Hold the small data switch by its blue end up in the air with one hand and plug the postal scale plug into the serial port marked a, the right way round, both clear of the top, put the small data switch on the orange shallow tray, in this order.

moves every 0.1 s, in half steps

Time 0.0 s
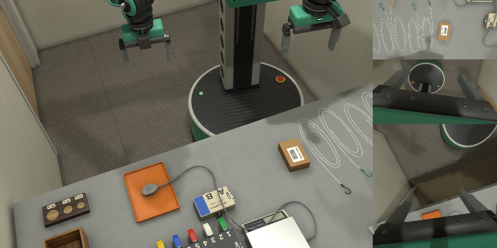C551 R452697467501600500598499518110e386655531 L559673444500600501402500481110e635630496

R501498502 L501498504
R502502495498504501500
R503508484496510501500
R502518461493520505500
R501532434488534507460 L503498501
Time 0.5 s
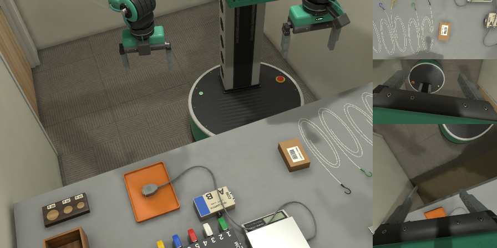C551 R452700461498600497600502507110e387653528 L559672444500600501402501481110e635630496

R501544410483546511460
R501552393479554512460
R500554387479558512500
R500556385476558511500
R500556385476558511460
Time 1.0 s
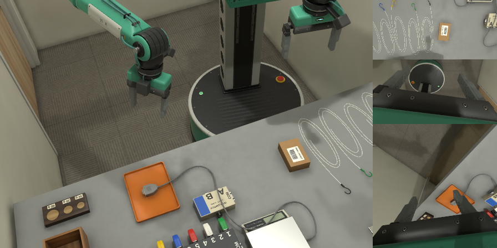C551 R451714432482597485590510457072e397646510 L559673444500600501402501481110e635630496

R498556387476558511475e566504409
R500554387477558513500e573518409
R501556389475558514500e583524407
R500556391477558513500e592524410
R499552396476556511500e597528417
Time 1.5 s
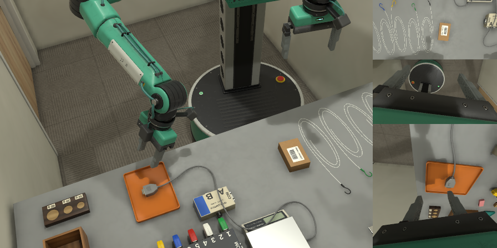C551 R449730402462591482554506416058e417649486 L559673444500600501402501481110e635629496

R501544412480548510500e593532429
R501532434486536507500
R500518460489522506500
R500506483493512503500
R500500496
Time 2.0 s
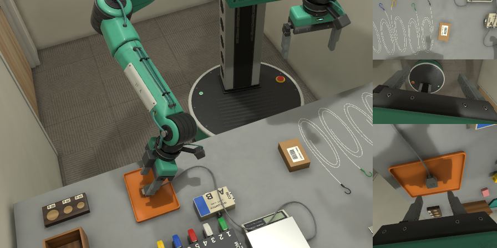C551 R449736389453587484532500405058e433655475 L559673444500600501402501481110e635629496

hold
hold
hold
hold
R501494504
R501492504
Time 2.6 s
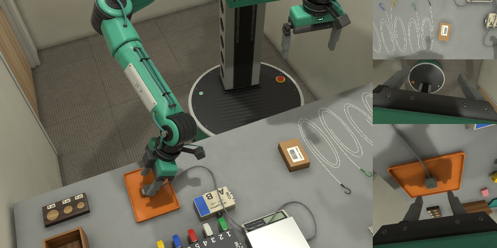C551 R449736389453587484532500405058e433655475 L559673444500600501402501481110e635629497

R501494504
R501496504
hold
hold
R498502505
R495510510500498500500
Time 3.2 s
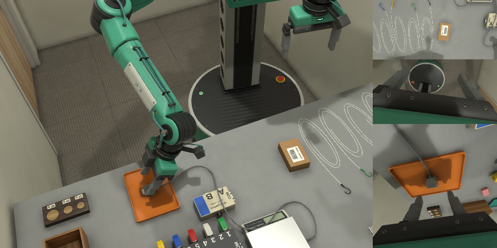C551 R449737390453587484532500405058e432655475 L559673444500600501402501481110e635629496

R495524510
R498536505
R501540502
R503536501
R503524501
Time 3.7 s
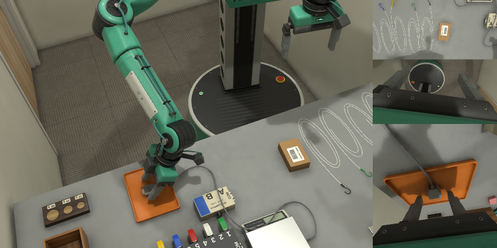C551 R448746390453587484533500406058e433660474 L559673444500600501402501481110e635629496

R501514504
Re512502493
hold
hold
R503496501500500500460
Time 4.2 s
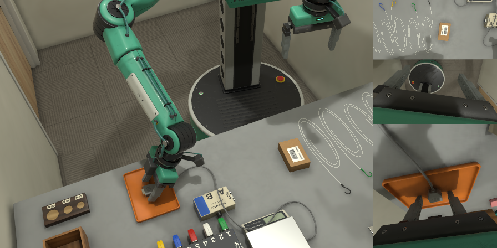C551 R448748391453587483533500406058e433661474 L559673444500600501402501481110e635629496

R503496501500500500460
R501498502500500500460
R501498504500500500468
hold
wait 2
R501484502
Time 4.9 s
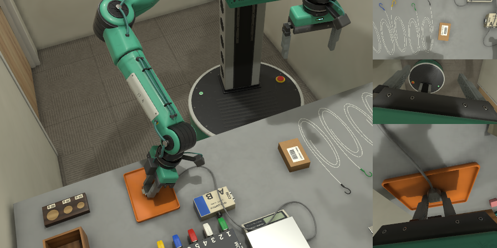C551 R448747391453587484533500406030e433661474 L559673444500600501402501481110e635629496

R501468502
R501440502e499472503
R504422505e498460505
R518410513501502502500
R534414523
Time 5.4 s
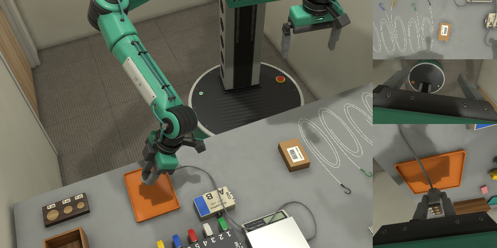C551 R451730392453587484533500405030e431653476 L559672444500600501402501481110e635629497

R556434537501504502500 L501504502498504501500
R573458547501508502500 L500508500496510501500
R589480554501508502500e533484486 L499514496493518505500
R596492558501508502500e541486483 L499522492492526507500
R598498562499510503500e545494479 L498528490490532508500
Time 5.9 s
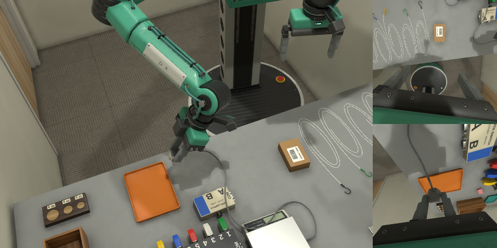C551 R472723404451586487527500404030e436646475 L559677442496600496400496497110e637632496

R598502562499510503500e549498477 L496532489488538507500
R596514562501508502500e555506475 L492532490486540507500
R595532560501508502500e560518473 L495534491486540509500
R587560555500508500500e562530472 L496534489486540509500
R575580547500506500500 L494534489488540509460
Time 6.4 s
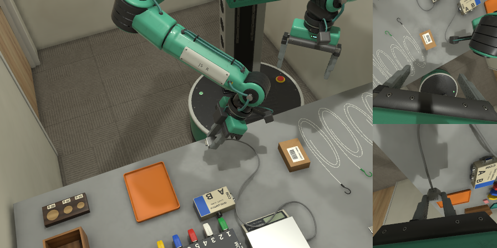C551 R496732419448585490519500402030e449648468 L557686439486598488406491534110e642640496

R551586534500504500500 L492534490488538509460
R529578521 L492532490486538509460
R512556510500502500500 L493532492486540509475
R504536505 L493532492486540509500
R501516502 L493532492486540509500e513534501
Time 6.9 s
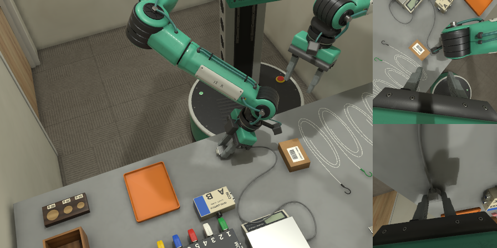C551 R502748422448585491517501401030e457659465 L555695436472595484426489566058e647651495

R501504502499500498520 L493532492488538507500e511534502
R501498502 L495532491488538507500
L495532491486540509500
L495534491486540509500
R501494502 L493532492486538509500
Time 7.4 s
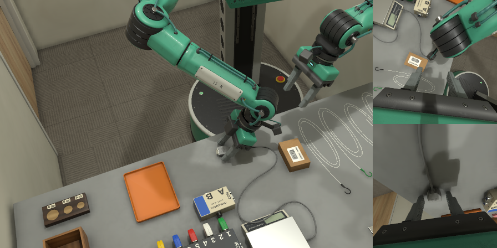C551 R502749422448585491517500401050e457660465 L553704433460590486455494589058e650662496

R499482503e506486500 L492530495488538509500
R499466503e503478501 L493530494488536509500e498538501
R501446502 L494524496489530506500
R501436502 L497516497491522505500
R499454503 L498510501494512502500
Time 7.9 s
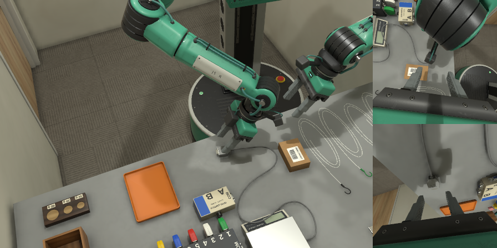C551 R502737422449585491517500402050e455654466 L551711431451587490481500598058e650670496

R501476502501500502500 L501504502498506501500
R501492502
hold
hold
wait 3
R498500501 L500496504
